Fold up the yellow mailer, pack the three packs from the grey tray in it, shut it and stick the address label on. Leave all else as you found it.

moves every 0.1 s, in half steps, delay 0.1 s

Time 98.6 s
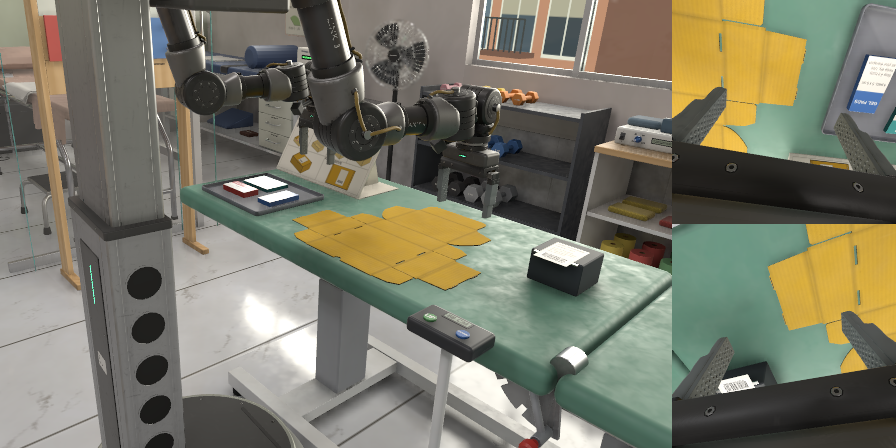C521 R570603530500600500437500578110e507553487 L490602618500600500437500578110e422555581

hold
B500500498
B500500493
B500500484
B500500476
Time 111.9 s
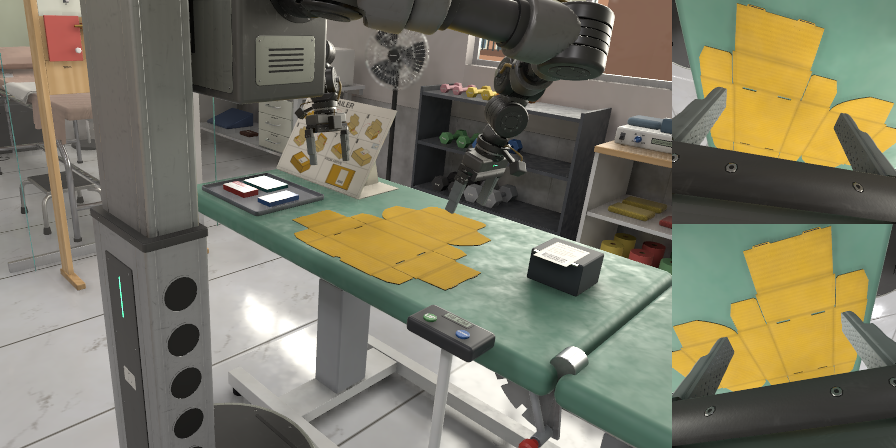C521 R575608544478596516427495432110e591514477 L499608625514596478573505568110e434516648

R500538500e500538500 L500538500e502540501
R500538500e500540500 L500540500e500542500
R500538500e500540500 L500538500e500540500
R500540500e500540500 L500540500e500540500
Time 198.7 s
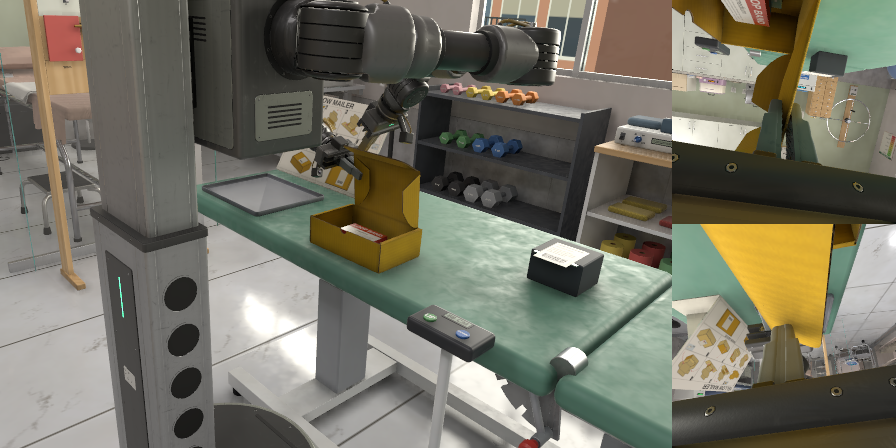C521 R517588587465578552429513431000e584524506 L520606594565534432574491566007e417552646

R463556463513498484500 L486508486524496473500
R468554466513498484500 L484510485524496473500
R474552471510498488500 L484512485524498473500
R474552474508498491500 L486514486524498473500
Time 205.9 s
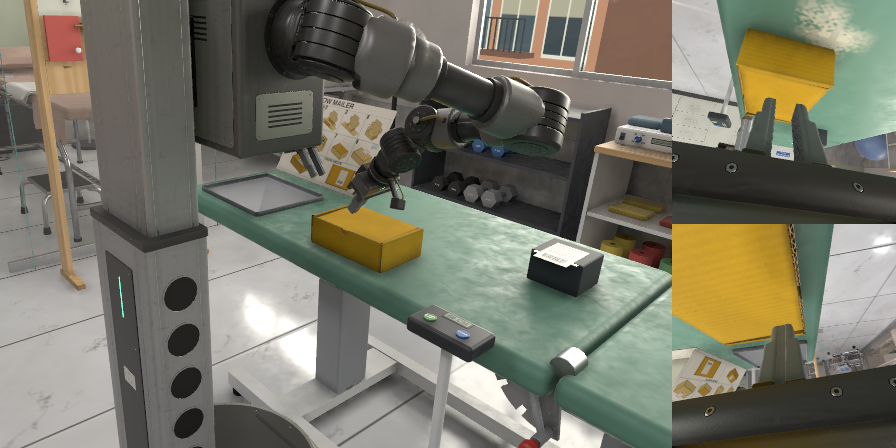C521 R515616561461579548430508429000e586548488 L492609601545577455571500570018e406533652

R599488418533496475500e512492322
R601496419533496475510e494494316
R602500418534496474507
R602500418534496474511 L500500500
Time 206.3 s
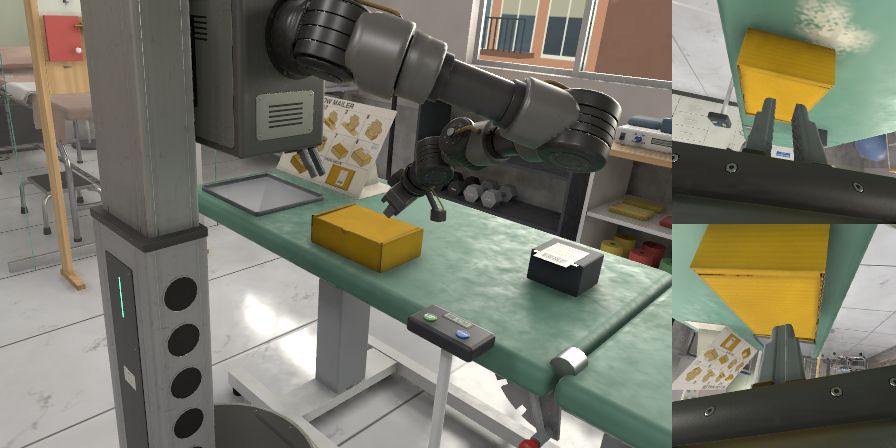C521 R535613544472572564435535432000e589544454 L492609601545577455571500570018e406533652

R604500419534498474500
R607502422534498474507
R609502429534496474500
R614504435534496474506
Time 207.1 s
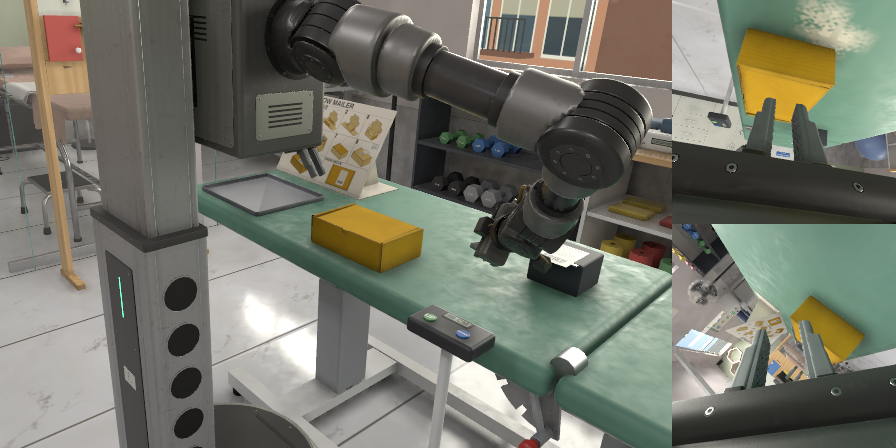C521 R581614517490541590460582458031e576537413 L492609601545577455571500570018e406533652

R622508460534498474500
R622510460531498474500
R619512465524498480500
R614516474516498487500
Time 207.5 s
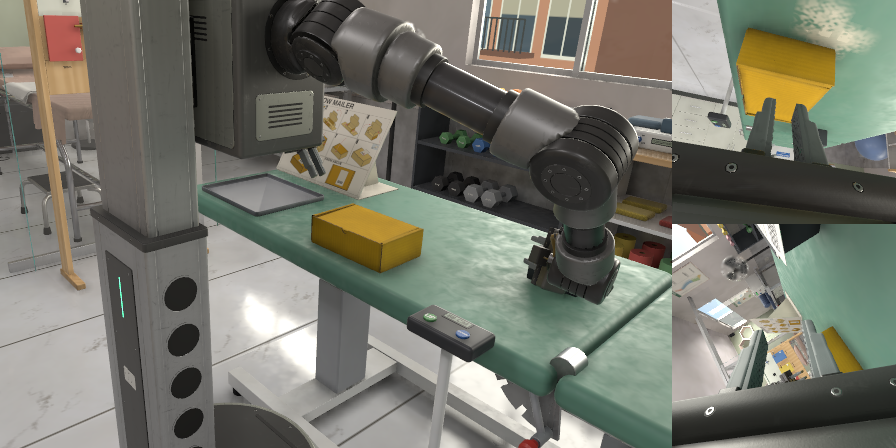C521 R606616508493522597478595477036e576545417 L492609601545577455571500570018e406533652

R588534512
R555552552503502500500
R524540556
R507518529
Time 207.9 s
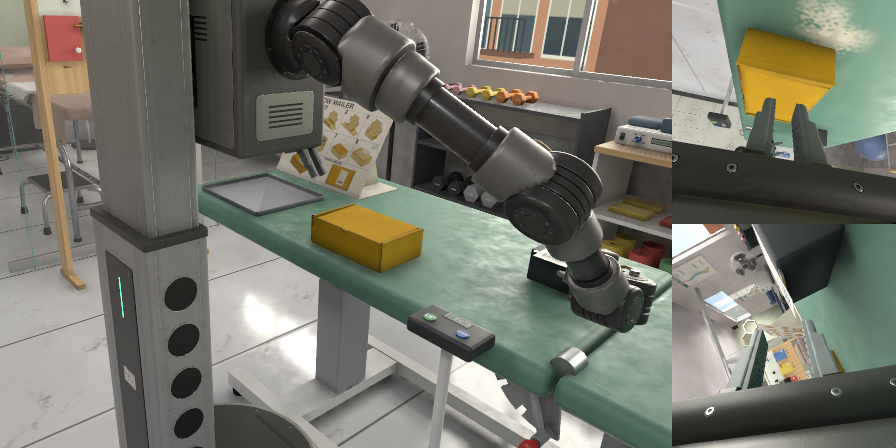C521 R621624511493517598482597482036e575563431 L492609601545577455571500570018e406533652

hold
hold
hold
hold
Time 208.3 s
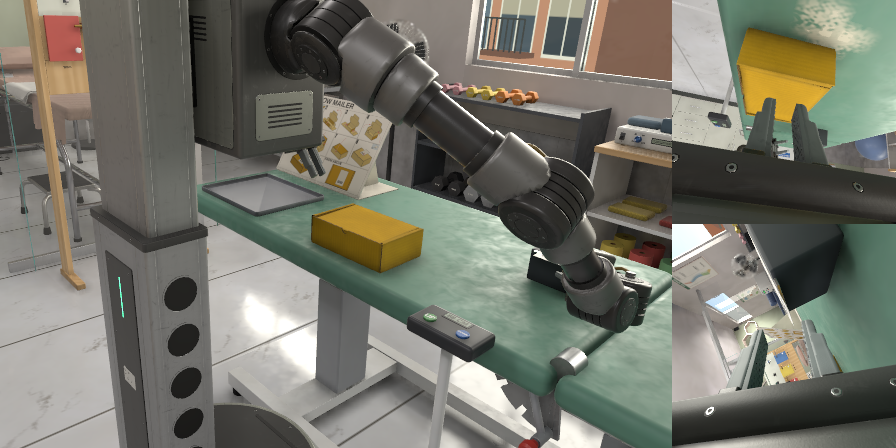C521 R622624513493517598481597482036e575566435 L492609601545577455571500570018e406533652

hold
R502500504
hold
hold
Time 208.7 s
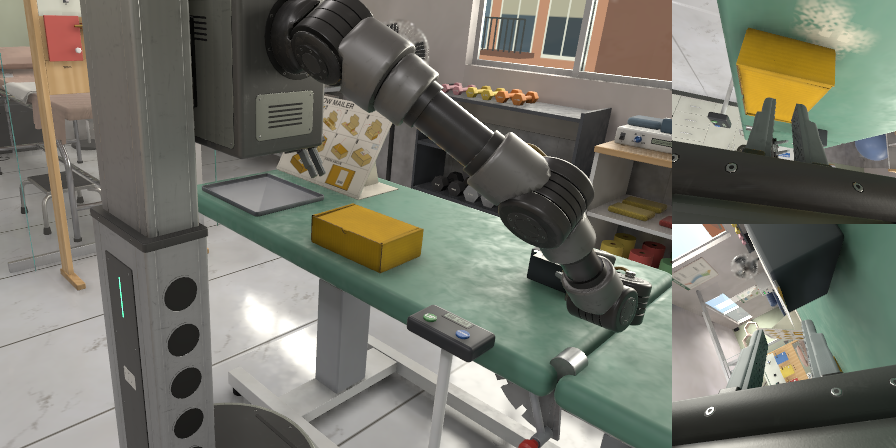C521 R622624514494517598481597482036e575566435 L492609601545577455571500570018e406533652

hold
R499504527
R497508552
R497508554
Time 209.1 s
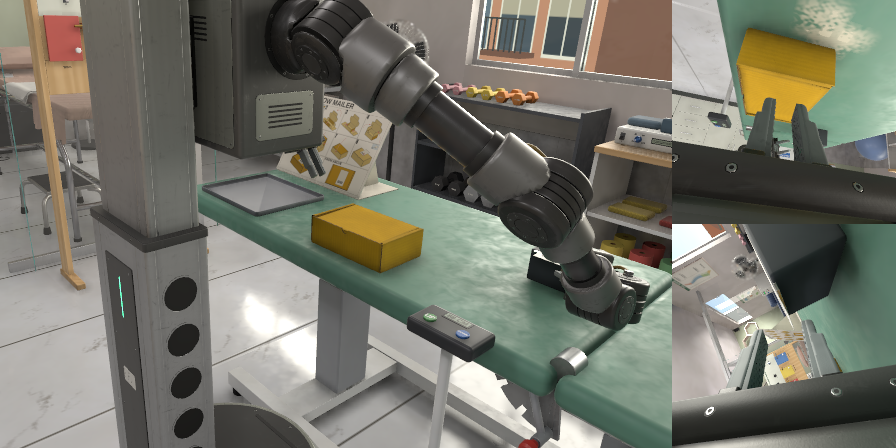C521 R622625517494517598481597482036e575567436 L492609601545577455571500570018e406533652

R498506537
R499504517
hold
R500500500
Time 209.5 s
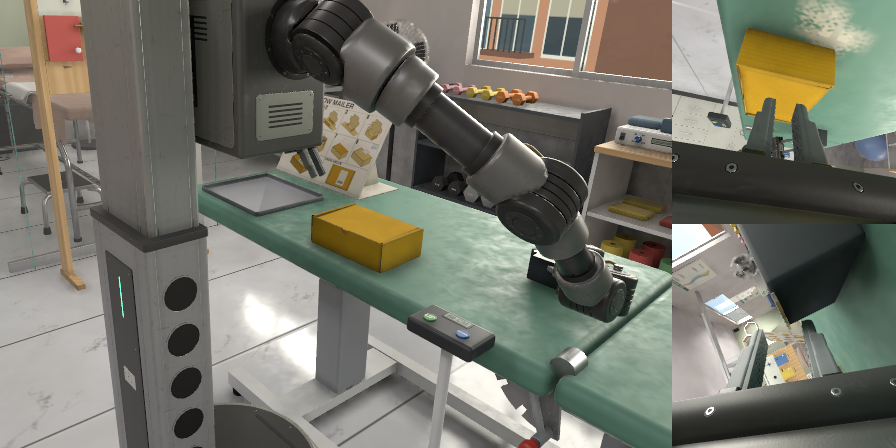C521 R621626524494517598481597482036e576568441 L492609601545577455571500570018e406533652

R500498500500500500464
hold
hold
R500500500
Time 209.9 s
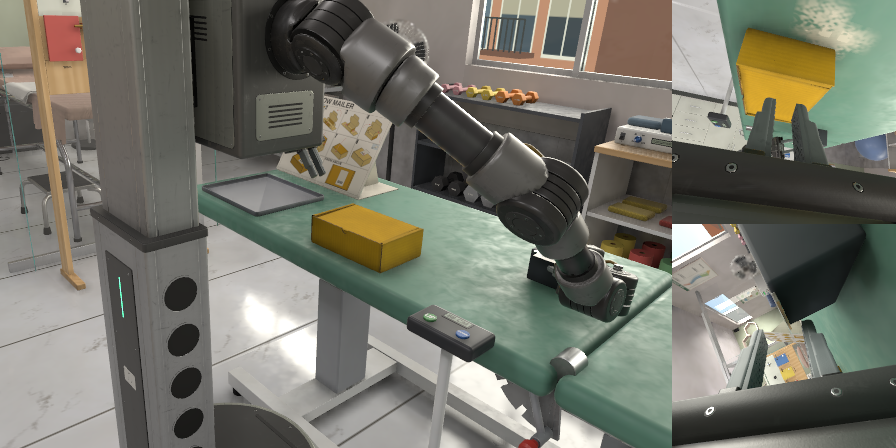C521 R622626524494517598481597482029e576568441 L492609601545577455571500570018e406533652

hold
hold
hold
hold
R491494492 L507502498511520499503
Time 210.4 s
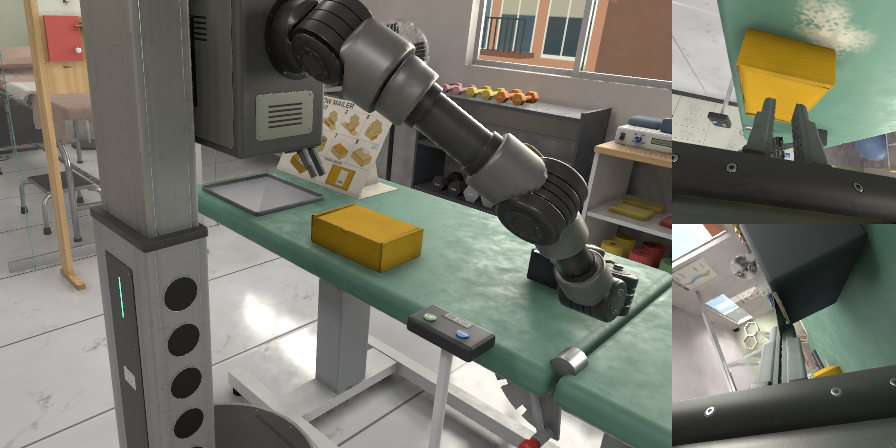C521 R622626524494517598481597482000e576568442 L492609601545577455571500570018e406533652

R480484484 L517504495524542499500
R467472471 L521504494531552500500
R462456464 L521502494533552501500
R445438469 L518504494533552501500e589466492
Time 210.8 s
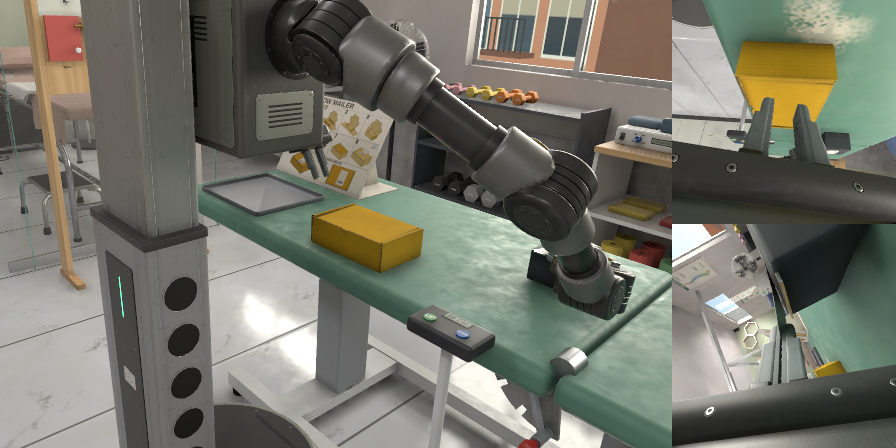C521 R618623521494517598481597482000e577563435 L495610601535583456585491552021e416530652

R424426480 L518504497533554501500e590460488
R405438500501498498500e501424442 L518504497531552499500e589464485
R395462518e499454466 L519504495531550499503
R390480537 L519506495533552501500
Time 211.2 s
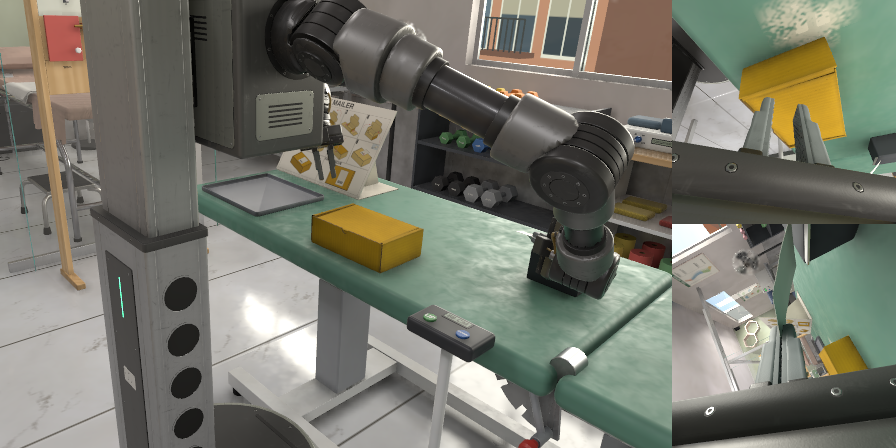C521 R604611517494517598481597482000e578547421 L498611600521591465598483514021e433523650

R391494546502498501500 L519506495533552501500
R390500550 L519504495531552500500
R390502550 L518504494531552500500
R390502550500498500500 L519504495533552501500
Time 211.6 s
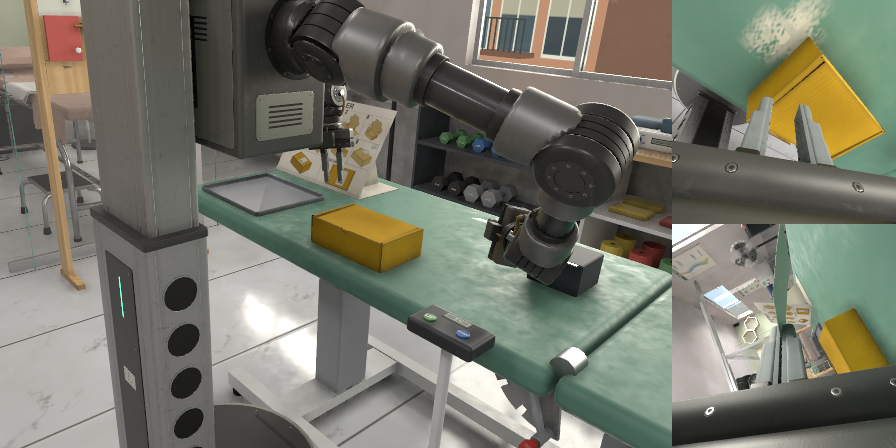C521 R582608525493516598482597483000e577545419 L502612599511598481595485474024e450518644

R392500551e503534531 L519504495533552501500
R393502550501498498500e503540538 L519504495531552499500
R395500551501498498500 L518504494528548500500
R390502553 L511504496520532501500
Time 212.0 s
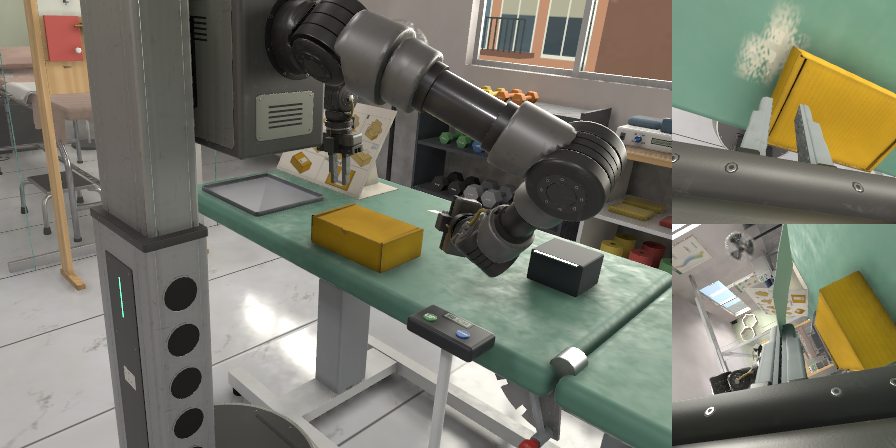C521 R560609535493516598482597483000e578552425 L506613598507600500579494439024e464513635

R392502551
R396504555500498500500
R399508562e478574569
R406516568e472578580
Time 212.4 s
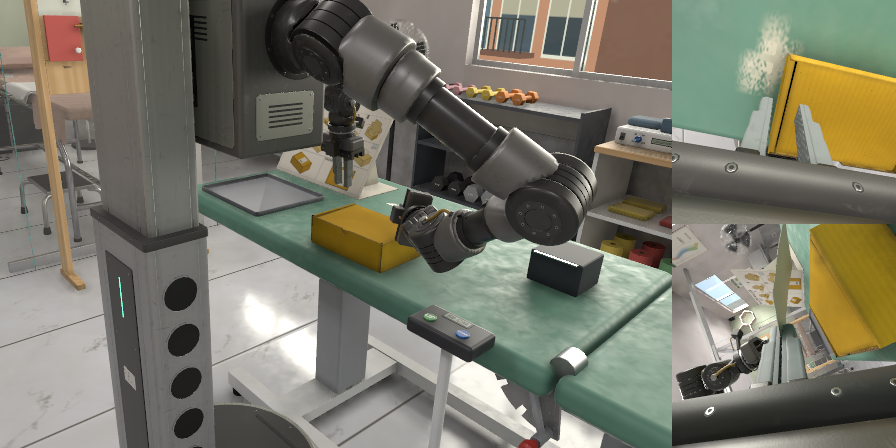C521 R538609546492516598483597483000e575566435 L508613597507599508570501428024e469512631

R418520570e466574580
R450514547
R479504519
hold
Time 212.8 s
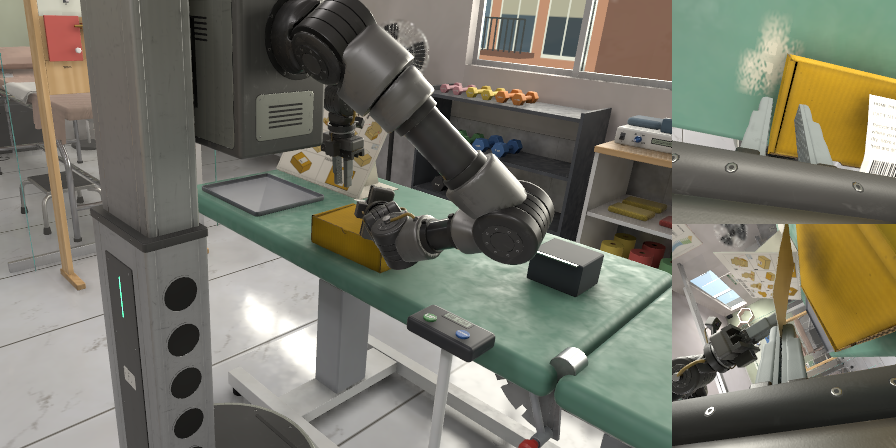C521 R522612559491516598483597483000e569580449 L508613597507599508570500428024e469512631

hold
hold
hold
hold
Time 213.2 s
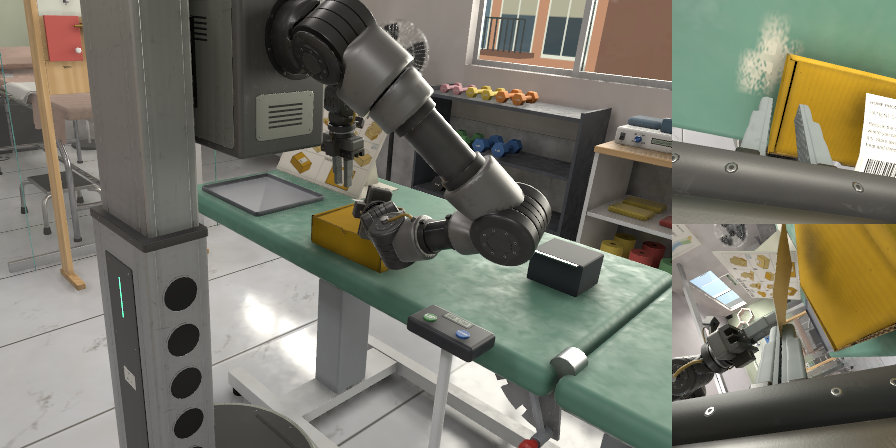C521 R522613559491516598483597483000e569580450 L508613597507599508570500428024e469512631

R500500497 L497498500
hold
hold
hold
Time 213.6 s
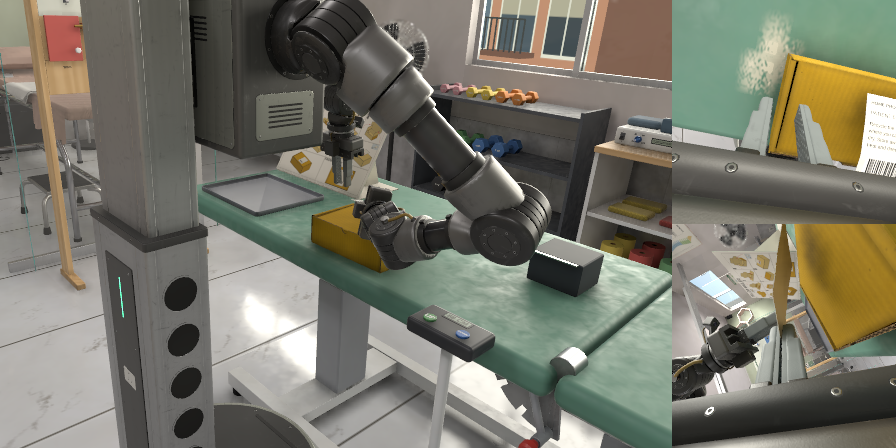C521 R522613559491516598483597483000e569580449 L508613597507599508570500428024e469512632

R497514497 L527504476e527498476
R494530495500498500500e492510501 L555508451e555504451
R492542491496498505500e489506501 L570508436
R495540491491500511500e492498501 L571508434
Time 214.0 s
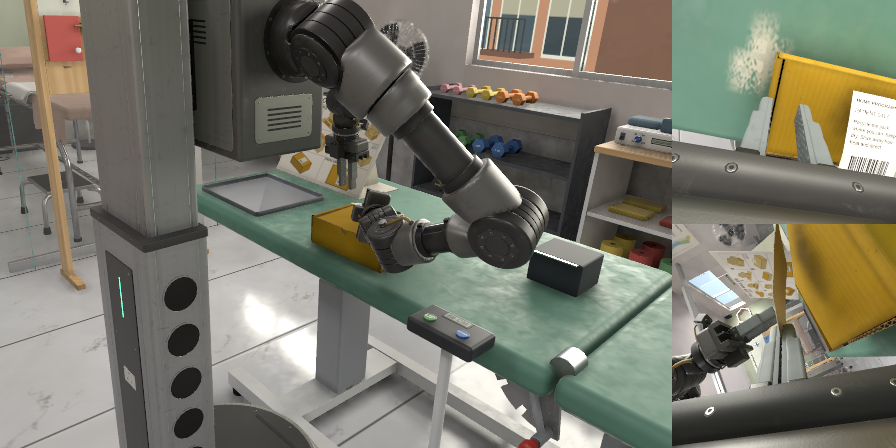C521 R521616559491516598483597482000e568582449 L512614593507599507570500428024e474513627

R493540492488500511500e496504502 L566516435
R495530496491500508500 L562522439
R497516497 L554540449
L545556457
